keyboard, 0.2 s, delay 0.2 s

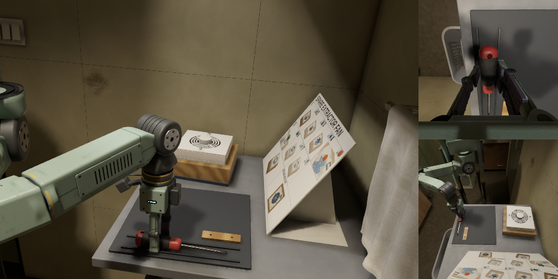R -83 490 592, 0 100 0, 11 0 99, 32. Base. Camera 522, 3 39 92, 100 -7 0

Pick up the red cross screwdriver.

> r9 w2 x13
